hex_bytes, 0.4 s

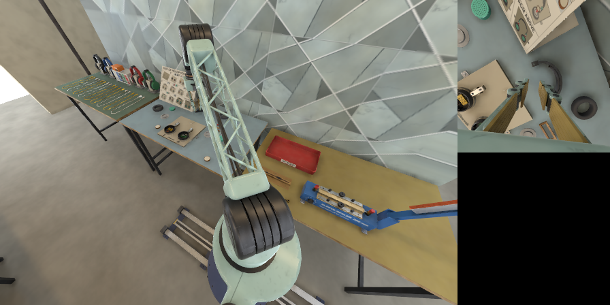R -261 701 1110, -1 100 -1, 92 1 38, 31. Base. Camera 792, 0 75 66, 100 0 0

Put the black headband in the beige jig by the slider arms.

8E5B5B86A7F77FF35ED39800800800
